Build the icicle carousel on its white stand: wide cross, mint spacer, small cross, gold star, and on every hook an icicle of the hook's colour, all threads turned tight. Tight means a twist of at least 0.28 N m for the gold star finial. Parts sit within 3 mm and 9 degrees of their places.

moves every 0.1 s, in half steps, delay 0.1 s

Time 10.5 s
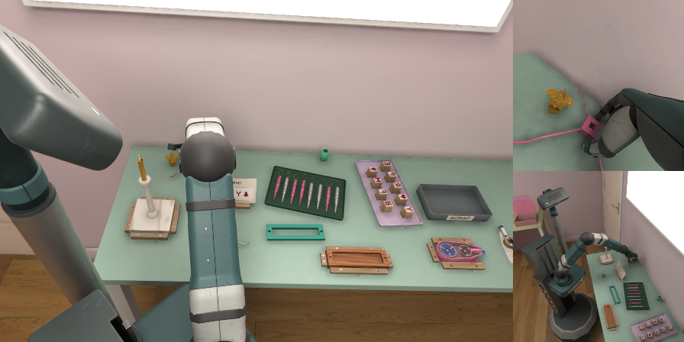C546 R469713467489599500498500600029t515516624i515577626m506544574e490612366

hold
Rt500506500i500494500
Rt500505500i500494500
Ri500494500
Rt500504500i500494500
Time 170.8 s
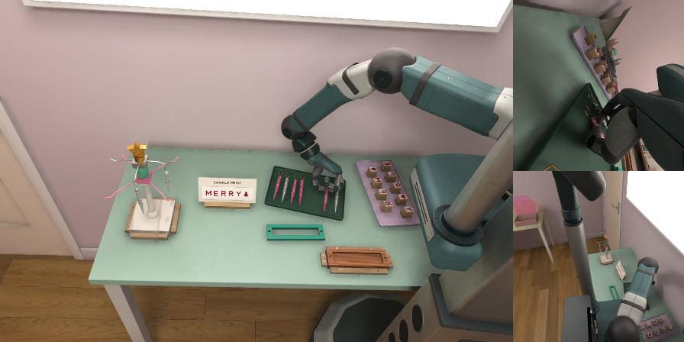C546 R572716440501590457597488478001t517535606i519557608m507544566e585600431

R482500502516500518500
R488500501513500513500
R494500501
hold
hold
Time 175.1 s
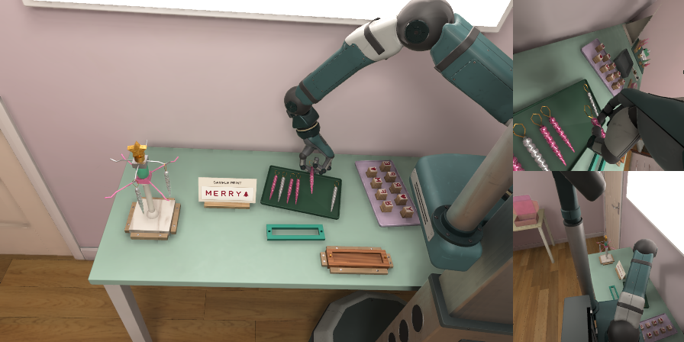C546 R553693439474592470596526499001t518535606i518557608m507544565e588569420

R441462505511480529500
R439464508511480529500
R439464512513482529500
R439464512513482529500
R439466512513482529500
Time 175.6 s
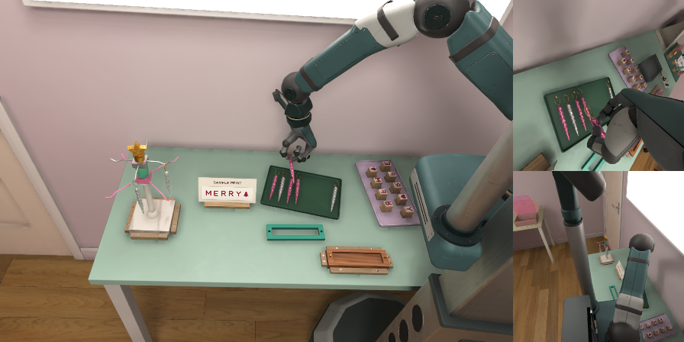C546 R536683441455586474584550520001t518535606i518557608m507544565e590560414

R437468512515482530500
R437468512515482530500
R439466510515482530500
R439466508517482530500
R439468506517482528500
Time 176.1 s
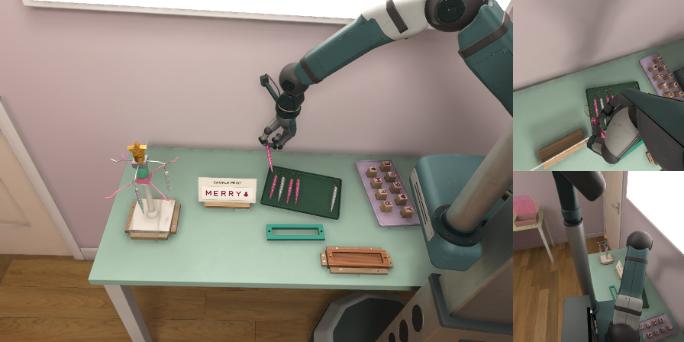C546 R518673444438575476563566542001t517535606i518557608m507544565e591556410

R441468505517482528500
R441470505517482528500
R442470503517482528500
R440470498519482528500
R440470496520482526500
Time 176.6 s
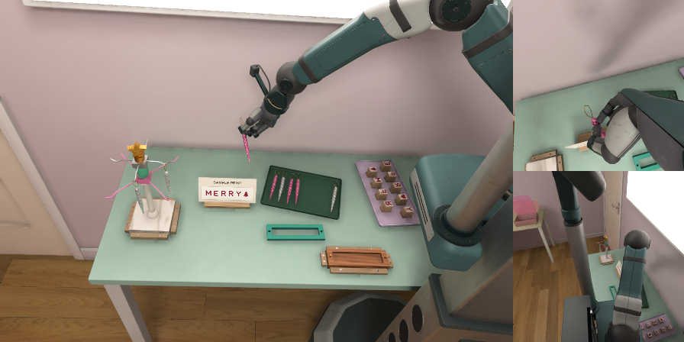C546 R501664445425561476536569563001t517535606i518557608m507544565e591555408

R440472496520482526500
R438474496520482526500
R436476494522482524500
R436478492522482524500
R439484490522482524500
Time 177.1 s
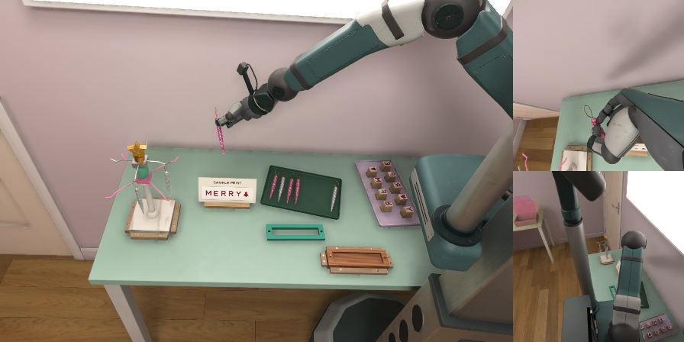C546 R483657444417548473509560580001t517535606i518557608m507544565e587559406

R441488488524482524500
R445494487524484522500
R453502486524484522500
R461510486526484523500
R473524487528486523500
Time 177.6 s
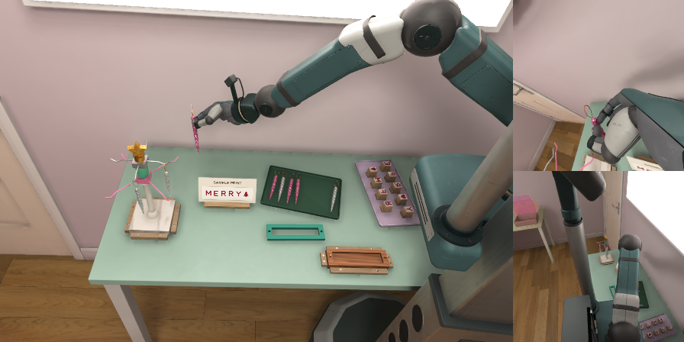C546 R469656440412537470485539591001t517535606i518557608m507544565e581568406

R485538487528488521500
R499554486530488519500
R505564484530490519500
R504570480525492516500
R498566476519492512500
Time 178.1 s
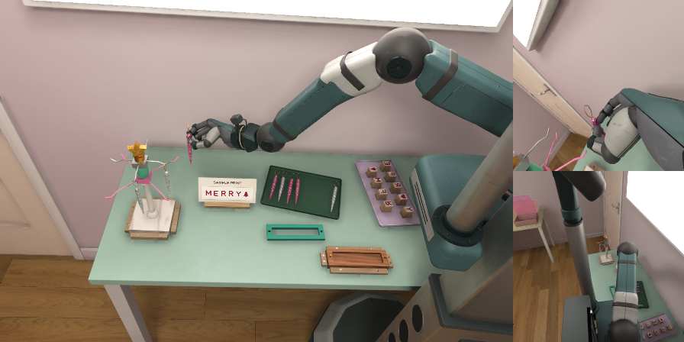C546 R467670436410530469471510595001t517535606i518557608m507544565e574584406

R490548475511494507500
R484528478506496503500
R489512489
R498504498500500500500
hold
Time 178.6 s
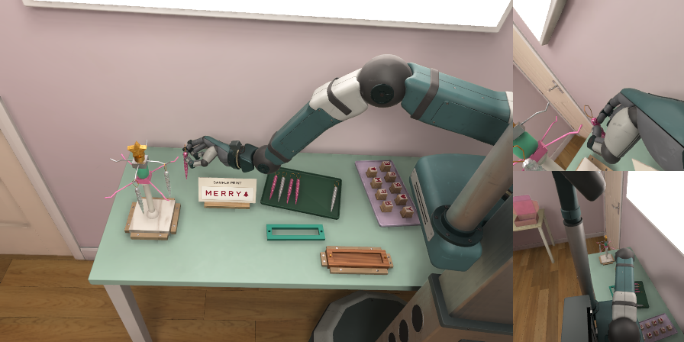C546 R465678432410529467467503594001t517535606i518557608m507544565e571593405

hold
hold
R491508491500498500500
R484516482500496500500
R484518480
R485514485500498500500
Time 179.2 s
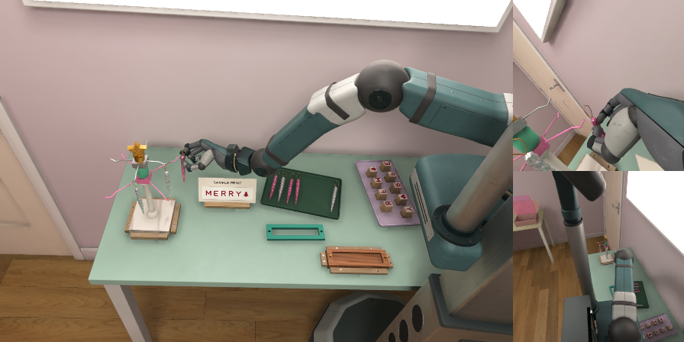C546 R462681429411530466465504594001t517535606i518557608m507544565e570597404

R487510487500498500500
R489512489500498500500
R489510489500498500500
R491510489
R493510491500498500500
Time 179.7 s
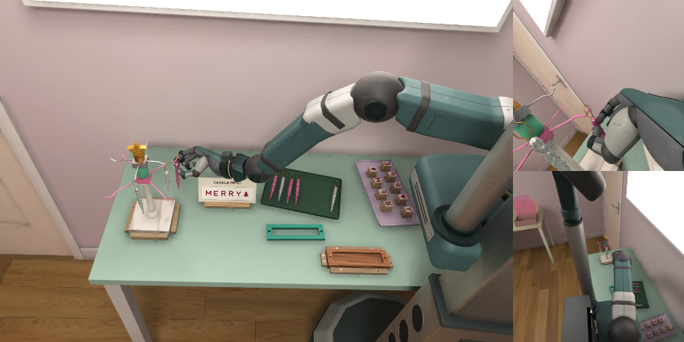C546 R459684425412530464463504593001t517535606i518557608m507544565e569601402

R493512491
hold
R500504498
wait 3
Rt500502499i500498499
Rt501500500i500499500
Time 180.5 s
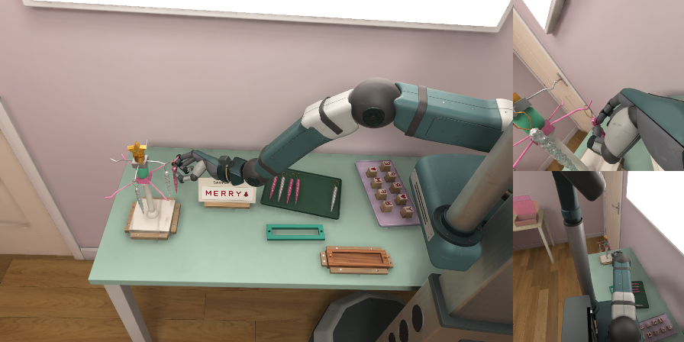C546 R458685424412530463463504593001t517535606i518557608m507544565e569603402

Rt500498500i500502500
Rt500496502i500504500
Rt500497501
Rt500499500i500503500m500500501
Rt500500499m500500505
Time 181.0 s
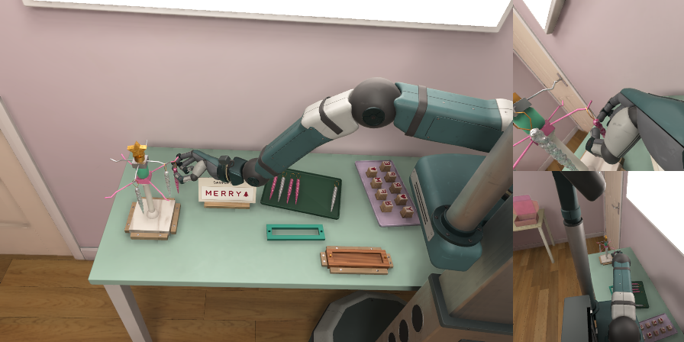C546 R458685424412530463463504593006t518531607i518561608m507544565e569603402

Rm500500506
R506496503m499500506
R517494508500502500500m499500504
R531492513498504498500m500500503
R543490516494504495500m500500502
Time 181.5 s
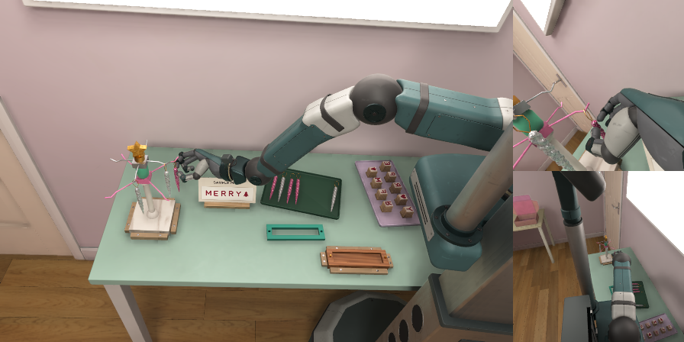C546 R461684426411530464464504593006t518532607i518562608m506543573e570600403

R556488519489508489500
R570492521478512480500
R577496519472514473500
R575498519471516469500
R569500516469516469500
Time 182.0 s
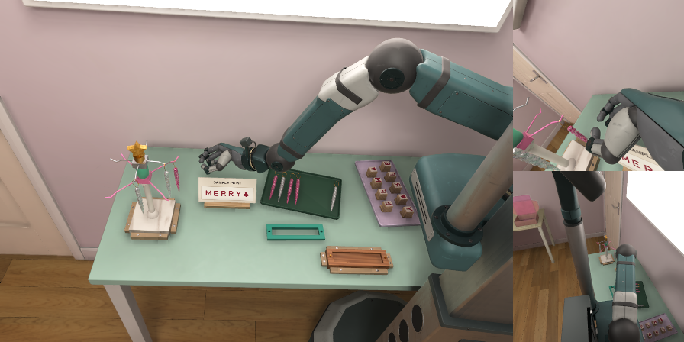C546 R480683432414540467478529593006t518532607i518562608m506543574e575581406

R565502514469518469500
R565504514471518467500
R565504514471520467500
R563502514473520469500
R563502512473522469500
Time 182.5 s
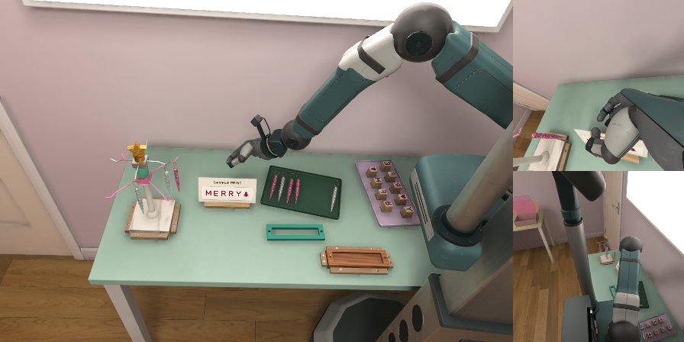C546 R498684435422554469506556583006t518532607i518562608m506543574e582567408

R563504512473522467500
R563504510475522468500
R563504510475524468500
R563504510477524468500
R561506510477524468500
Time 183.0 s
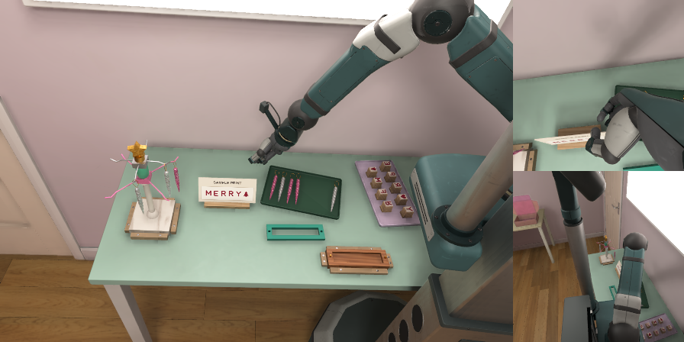C546 R515686438433568471540567563006t518532607i518562608m506543574e587560410

R561506510477526468500
R564506508479526466500
R562506506479524466500
R562506506481526466500
R562508506481526466500
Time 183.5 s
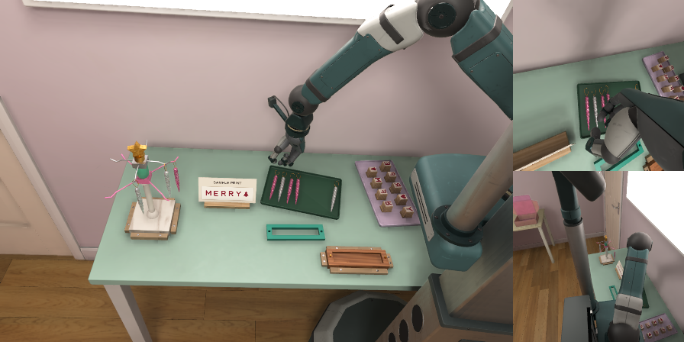C546 R533688440448581471572559537006t518532607i518562608m506543574e589560413

R562508506481526464500
R562508504483526464500
R562510502483526464500
R560510502483524464500
R560510500485524464500
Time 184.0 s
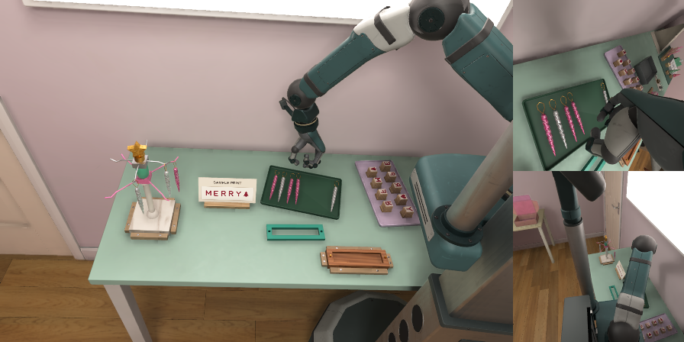C546 R551691441469589467593535509006t518532607i518562608m506543574e589566420

R562512500485524464500
R560514500485524464500
R560516500485524462500
R560520498485522462500
R562526498485522462500
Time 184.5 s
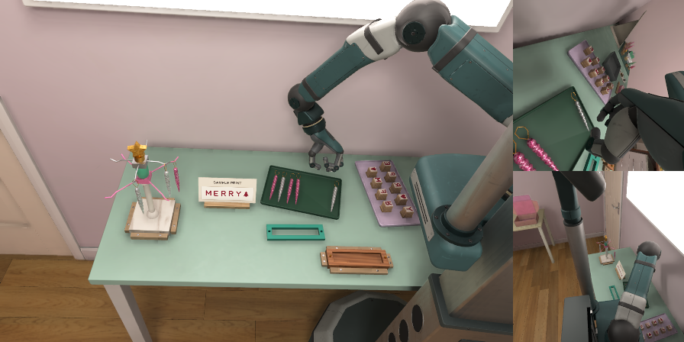C546 R569695440492591460599501484006t518532607i518562608m506543574e589577428

R556536499487520467500
R542550498490516473500
R526554498494510481500
R512548499
R502532498
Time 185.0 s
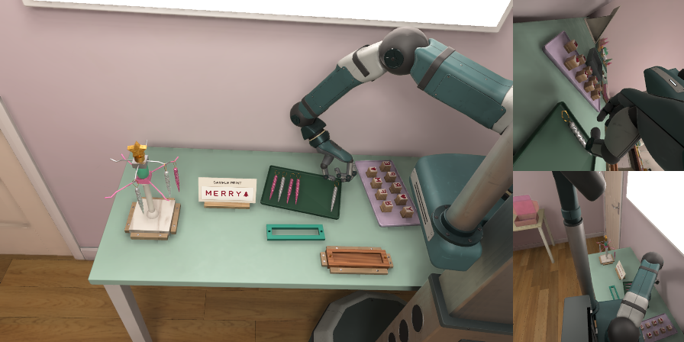C546 R579707440506588452594479473006t518532607i518562608m506543574e588594434

hold
hold
hold
hold
hold
R500514500
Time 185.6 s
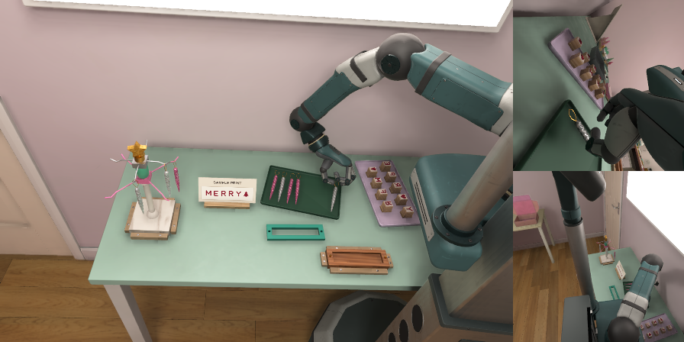C546 R579708440506588453594479473006t518532607i518562608m506543574e588595434

R500526500502500500500
R500528500
R500522500
R500520500
R500518500
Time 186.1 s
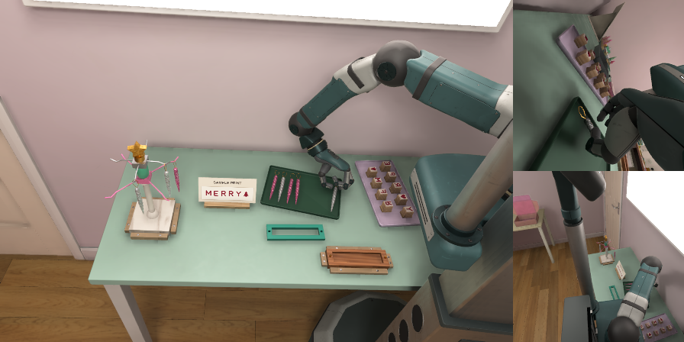C546 R579714440506588453594479473006t518532607i518562608m506543574e587601434

R500510500
hold
Ri499500500
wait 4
R502500500
hold
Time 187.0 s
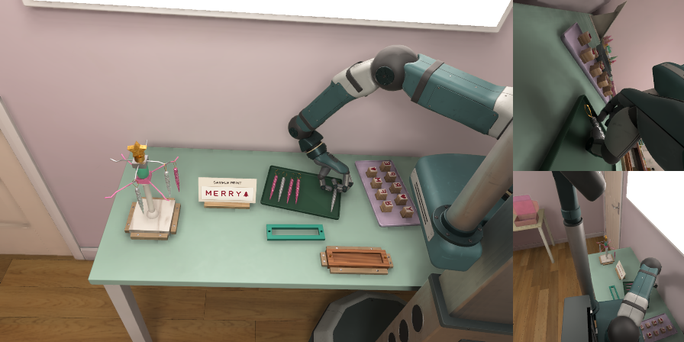C546 R579716440506588453594479473006t518532607i518562608m506543574e587602435

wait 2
Rt500505500i501495500
hold
Ri501495500
Ri500495500
Rt500497499i500499499
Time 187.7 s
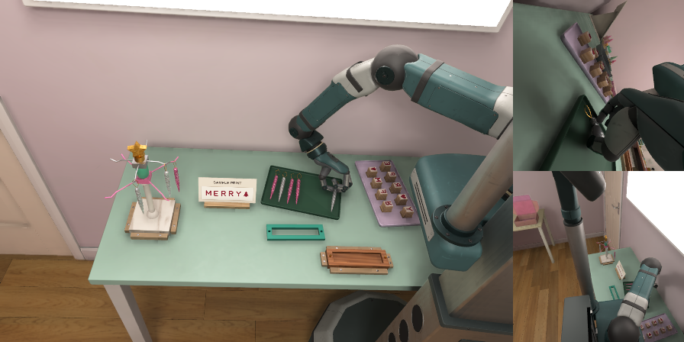C546 R579716440506588453594479473000t518536607i519558608m506543574e587602435

Rt500500498i500497498m500500498
Rm500500497
Rt500502499m500500497
Ri500497499m500500497
Rm500500497
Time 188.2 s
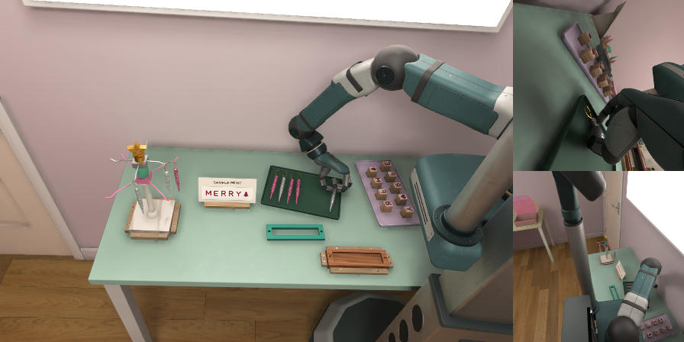C546 R579716440506588453594479473001t517535606i519557607m506543571e587602435

Rm500500497
R496498502504500502500m500500497
R490498503509500507500
R481498506513498513500
R477498508516498518500
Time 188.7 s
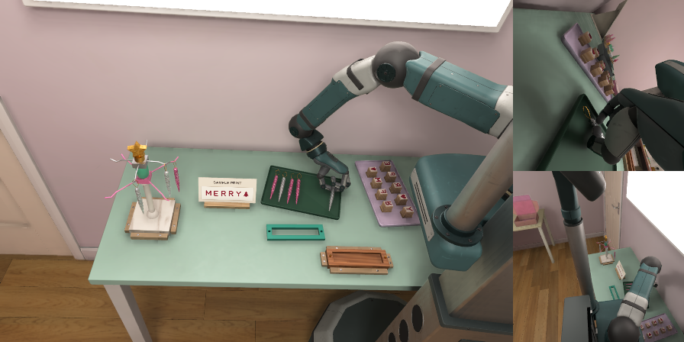C546 R577716441501591459595486472000t517535606i519556608m506544567e587598434

R477500506518498518500
R479500506515500515500
R486500505511500511500
hold
hold
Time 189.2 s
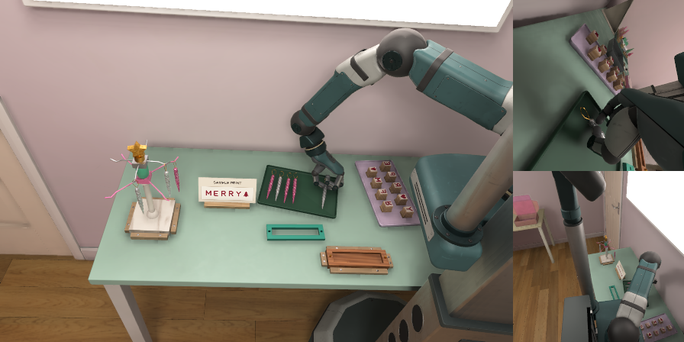C546 R572716443491595470596501472000t517535606i519556607m506544567e586591432

R500500500
hold
Rt500501500i500499500
Rt500500499i500499500
Rt500498500i500502500
Rt500496500i499504500
Ri499506500m500500501
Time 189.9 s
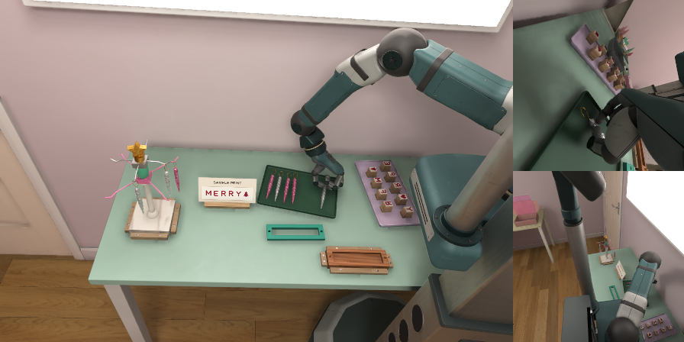C546 R572716443491595469596500472003t517533606i518557608m506543567e586592432

Rt500499500m500499503
Rm500499504
Rm500500505
Rt500500501m500501504
Rm500500502
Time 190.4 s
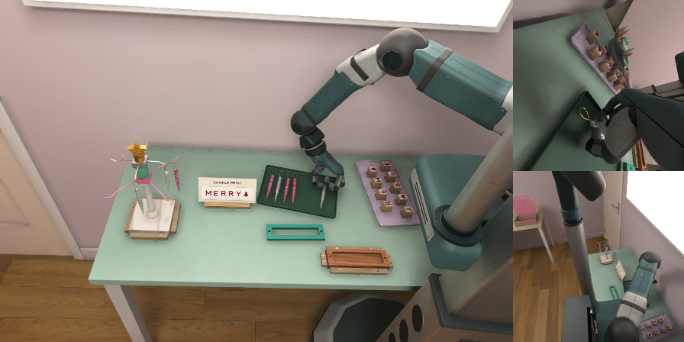C546 R572716443491595469596500472006t517532606i518562608m506543572e586592432

R500502500m500501502
R498508500
R498508500
hold
hold
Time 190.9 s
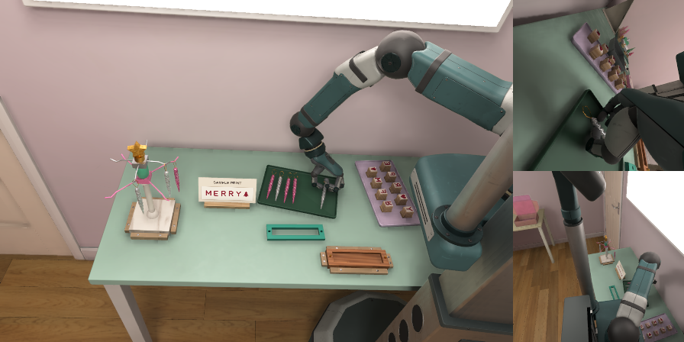C546 R571717443491595469596500472007t517531607i518562608m506544574e586593432

R500500502
hold
R500500500
hold
hold
R500502500
hold
hold
Rt500505500i500495501
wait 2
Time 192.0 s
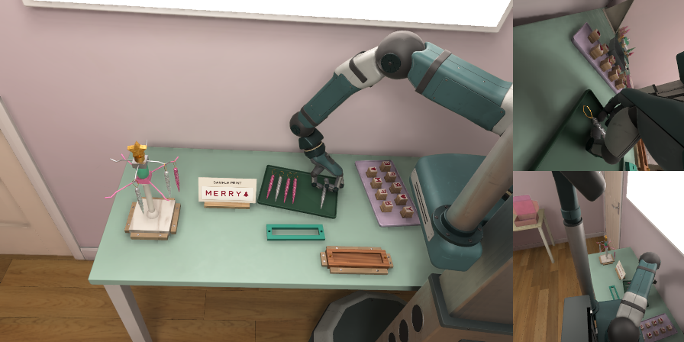C546 R571718443491595469596500472003t517533607i518560608m506544574e586593432

Rt500498500i500499500
Rt501500498i501498498m500500499
Rt501502498i501497498m500500497
R500502500
Rt500503499m500500497
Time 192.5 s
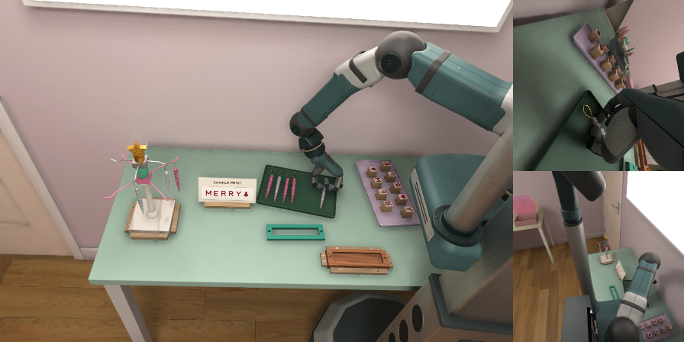C546 R571718443491595469596500472001t518534606i519557607m506544572e586593432

Ri500497500m500500497
Ri500498500m500500497
Rt500502499m500500497
R500500500i500498499m500500497
R500488500t500503499i500497499
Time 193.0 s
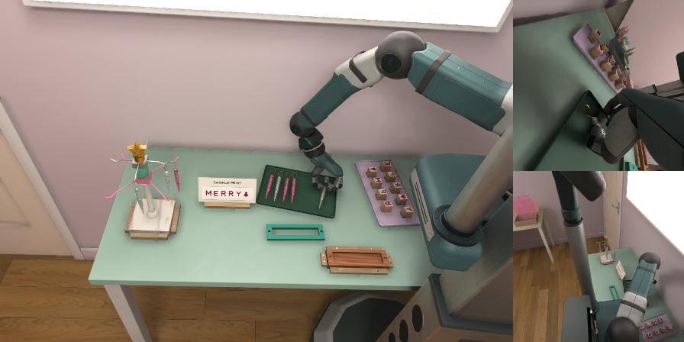C546 R571718443491595469596500472001t518534606i519557607m506544568e586593432

R500474500m500500498
R494456499500496504500t500502500i500498500m500500499
R484448501501492508500m500500501
R464444501502484516500m500500502
R448448499502478522500t500502499
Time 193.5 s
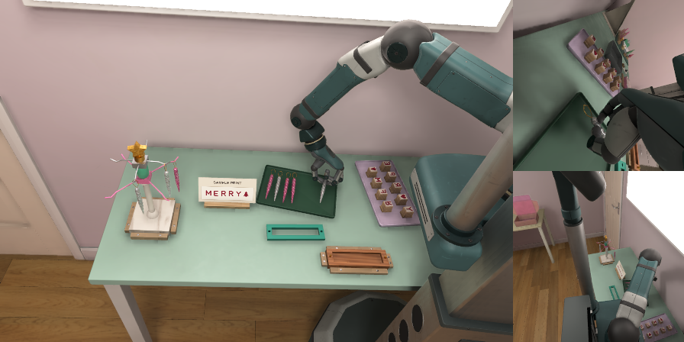C546 R568708443488595470597505476001t518534607i518557608m507544566e587582429

R442456499504474524500
R440466500504472526500
R440472502504472526500
R438474502506472527500
R438474502506472527500
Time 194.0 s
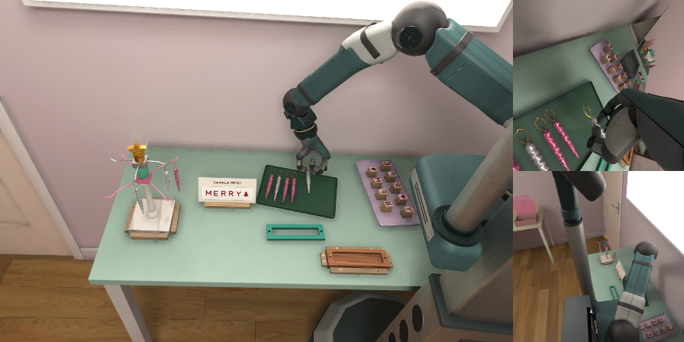C546 R551697442473591468596529501001t518534606i518557608m507544567e586573422

R440474500506472525500
R440476502506472525500
R438478502508472525500
R438476502508472525500
R438476500508472523500
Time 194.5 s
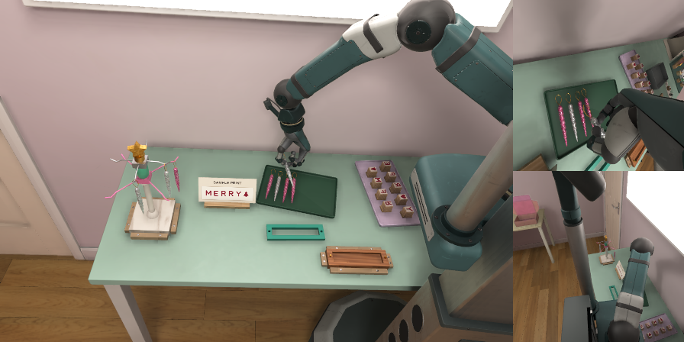C546 R533691442462585464583549528001t517534606i518557608m507544567e586569417

R436476500508470523500
R436476502510470523500
R438476502510472523500
R436476500512472523500
R436476498512470523500
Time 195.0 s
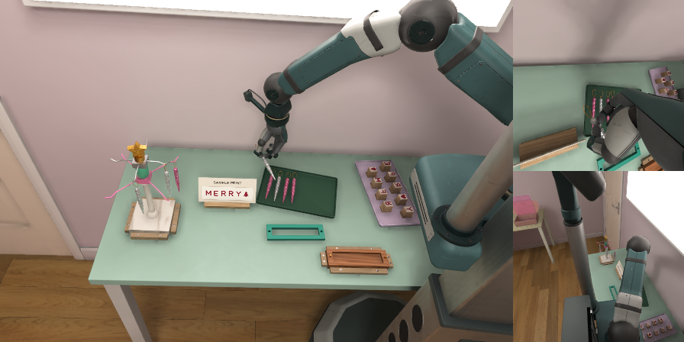C546 R516684442455580460560560553001t517534606i518557608m507544567e584568413

R436474500514470521500
R436476500514472521500
R434476500514472521500
R434476500516472522500
R434476500516472520500
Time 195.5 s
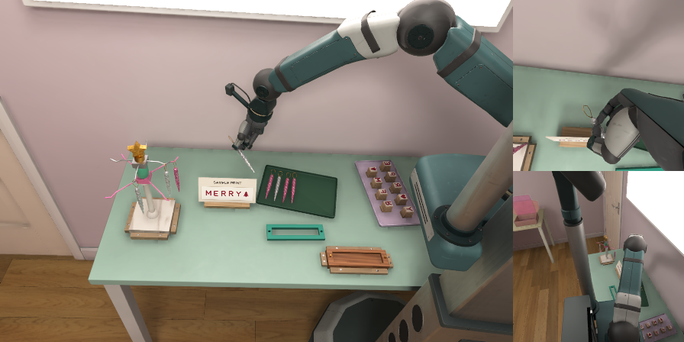C546 R497677442452576457529561574001t517534606i518557608m507544567e582569411

R434476498516472520500i501496498
R434474498518474520500t501503499
R434474500520474522500m500500499
R434476500520474520500t501504499i501496498
R434476498520474520500m500500498
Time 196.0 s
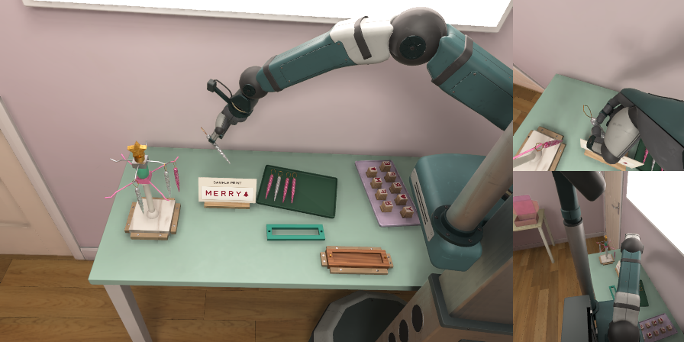C546 R479670442449574457498549587001t518534607i519557608m507544567e579574409

R434476498522476520500
R434476498522476520500t500504498
R434476498522478518500
R434478496524478520500
R436480492524478520500
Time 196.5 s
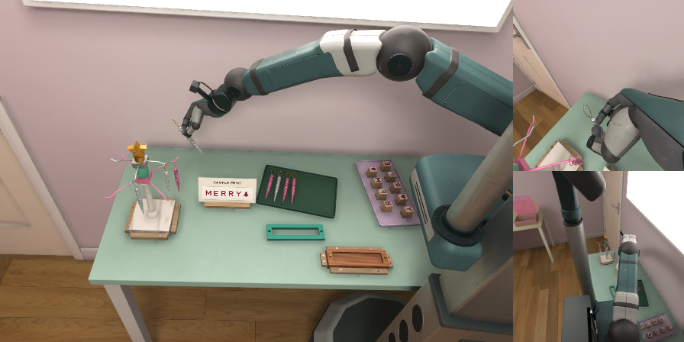C546 R460664442446574460470527592001t518535607i519557608m507544565e575583407

R441488484522480518500
R450496479519482514500
R468508473513488509500
R487514471505492507500t500503499m500501499
R498510482t500502499i500497498m500501500
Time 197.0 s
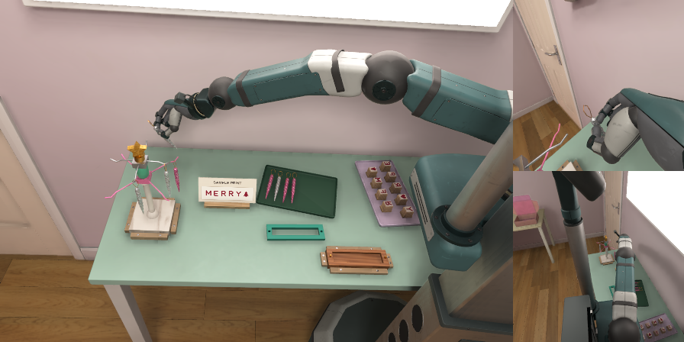C546 R448663436443574464454507588001t518535607i519557608m507544565e571592405

Rm500500501
Rm500499502
Rm500499502
Rm500500502
hold
hold
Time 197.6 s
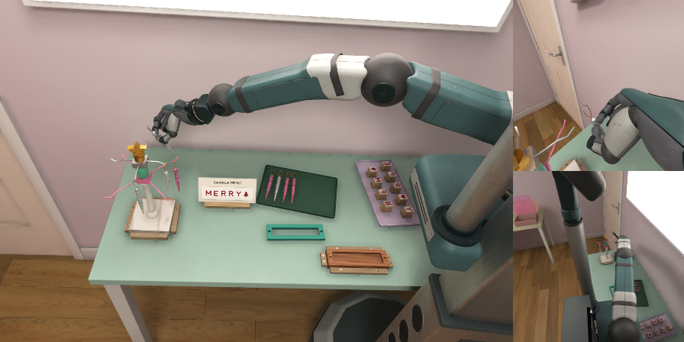C546 R447664435443573464453507588001t518534607i519557608m507544567e571592404

R497508488502498504500
R496518476503496508500
R496520474503496506500
R498514480502498504500
R499510484500498502500
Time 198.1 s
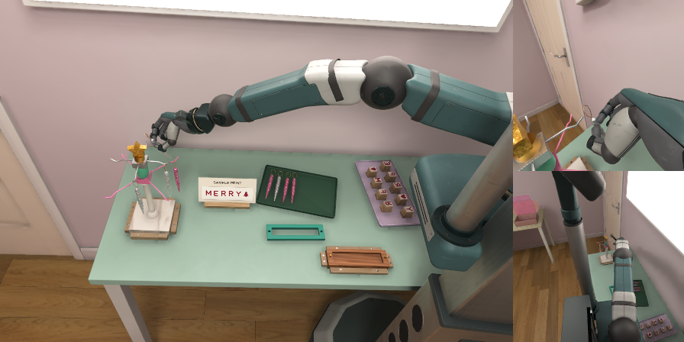C546 R447667430440572464451503587001t518534607i519557608m507544568e570593403

R502510482500498500500
R502510482500498500500
R499510484500498500500
R501512486
R503512490500498500500
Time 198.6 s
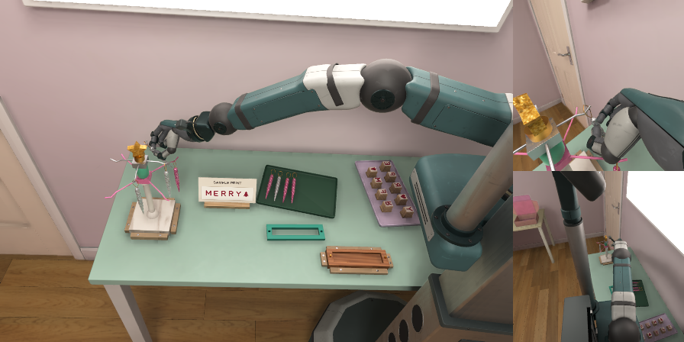C546 R447670426441571462449503586001t518534607i519557608m507544568e570593401

R503506494
R500502498
hold
hold
hold
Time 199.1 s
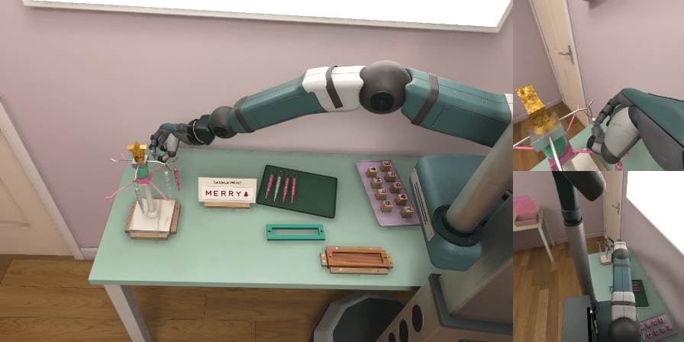C546 R447671425441572462449503586001t518534607i519557608m507544568e570594401

Rt500501499i500499499
Rt500501500i500499500
Rt500498500i500502500
Rt500496501i500504500
Rt500497500
Rt500499500i499503500m500500501
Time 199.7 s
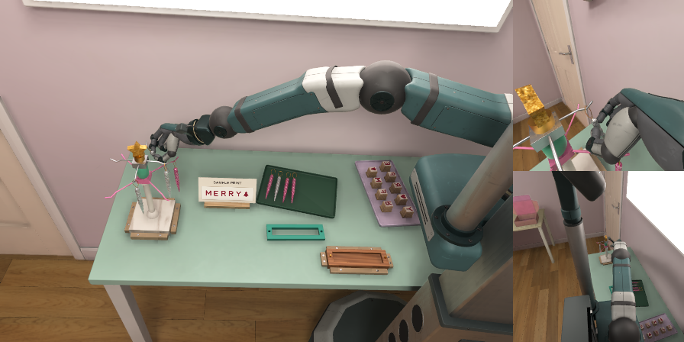C546 R447671425441572462449503586006t518531607i518560608m507544568e570594401

R506494503m500500504
R513486507500502500500t500501500m500499505
R523478512502502500500i500501500m500500502
R535474515504500498500m500500502
R550482519511496495500m500500502
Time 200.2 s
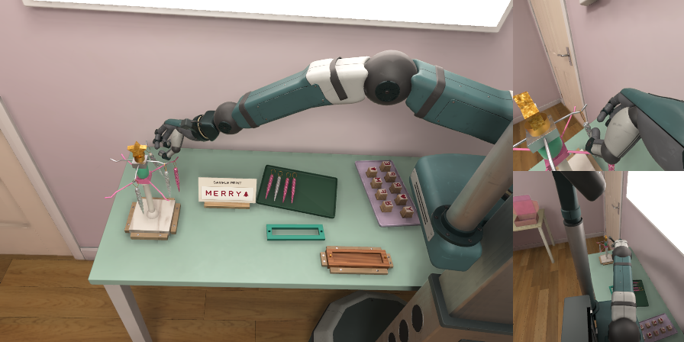C546 R452667428441572464449502586007t518531607i518562608m507544572e572586402

R570494521521490492500
R581508520527486490500
R583518518529482489500
R581524516529482487500
R579526515529482487500
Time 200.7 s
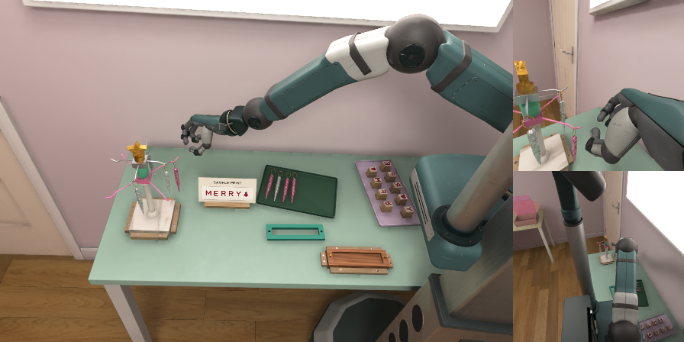C546 R473670433452584476438487577006t518531607i518562608m507543574e578571404

R577528513529482487500
R579528515529482487500
R581528516529482487500
R581528516529484487500
R581530516529484487500
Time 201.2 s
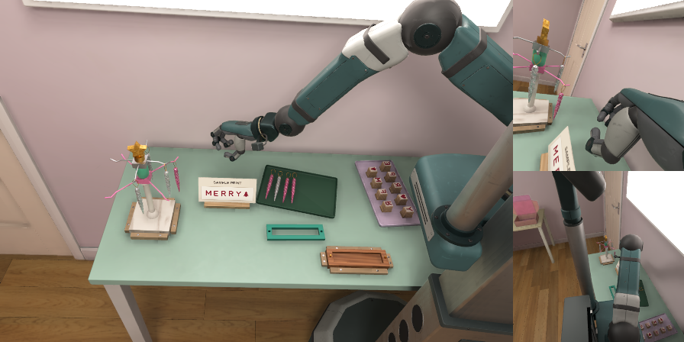C546 R495678438465594494424475560006t518531607i518562608m507543574e583565407

R581530516529484487500
R583530518530484485500
R583528518530484485500
R583528518529484487500
R581528518529484487500
